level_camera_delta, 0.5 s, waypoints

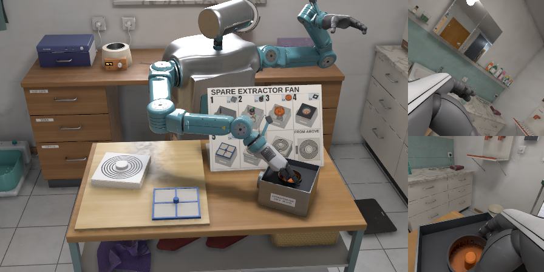R 281 849 1168, 53 81 23, 39 1 -92, 54, tips 16 1 126, 15 95 127, 6 44 71. L 542 509 1614, 4 11 -99, -100 5 -4, 96, tips 15 12 123, 21 -106 124, 4 -106 125. Base. Camera 1818, 0 52 86, 100 -1 0

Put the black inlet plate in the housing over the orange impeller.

R500501500500500500510t499492499i500508498m500500503 L500500500 B500500500
